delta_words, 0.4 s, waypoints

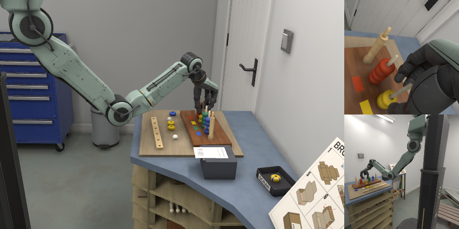R 158 544 1356, 0 100 0, 69 0 73, 37, tips 19 28 148, 31 84 150, 7 84 150, -14 51 69. Base. Camera 1474, 1 39 92, 100 -4 0

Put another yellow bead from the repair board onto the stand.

R left 9 up 72 away 1 tipaway 0 open 4t500498500i500502500m501502500r500497509 B500500500
